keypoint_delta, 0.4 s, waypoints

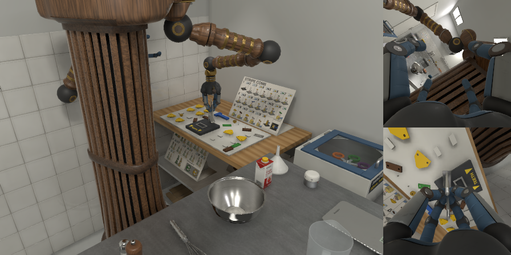R 108 697 1696, 3 100 -4, -78 5 62, 0, tips 0 -11 179, 13 0 179, 0 8 179, -7 0 178. L -258 327 1669, 66 -30 -69, 3 -90 43, 138, tips 0 79 179, 78 0 179, 0 -79 179, -78 0 179. Base. Camera 1714, -1 44 90, 100 2 0

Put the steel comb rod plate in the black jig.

R458488558507501504499501487t500512493i483500490m501484490r514500492 L499500501501496501500505497t500500500i500500500m500500500r500500500 B500500500
